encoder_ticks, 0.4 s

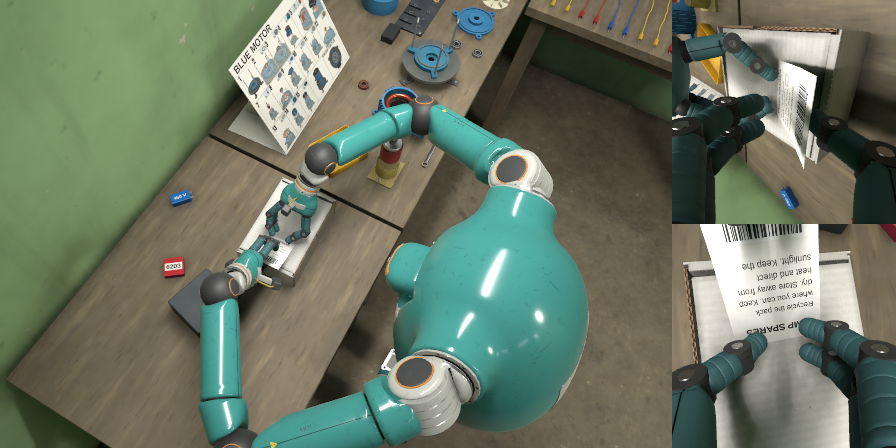R joints 66 44 -52 105 73 -68 67, 474 -8 897, 15 51 -85, 99 -4 16, 25, tips 0 -22 146, 12 20 147, -12 20 147. L joints 64 62 -53 107 105 -55 -40, 461 77 943, 5 -70 -71, -4 71 -71, 31, tips 0 25 146, 12 -23 146, -12 -23 147. Torso joints 470. Base. Camera 124 471 2086, 19 -42 -89, -88 -48 5
2797,2547,1456,3247,2878,1278,2810,25,0,-22,146,12,20,147,-12,20,147,2781,2758,1450,3261,3242,1427,1590,31,0,25,146,12,-23,146,-12,-23,147,470,0,0,2048

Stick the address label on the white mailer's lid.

2777,2640,1505,3278,2945,1262,2749,24,0,-21,146,12,20,147,-12,20,146,2814,2732,1448,3251,3238,1412,1621,31,0,24,146,12,-23,146,-12,-23,147,470,0,0,2048
